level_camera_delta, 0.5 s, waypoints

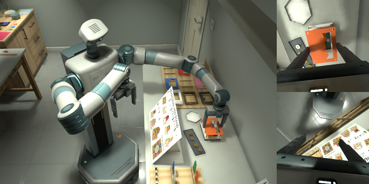R -98 891 860, 0 100 0, 71 0 71, 128. L 457 1135 929, -1 100 0, 100 1 2, 104. Base. Camera 1227, -2 67 75, 100 3 0

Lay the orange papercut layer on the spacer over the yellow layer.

R500500501500500500500 L502500495499500499496 B500500500
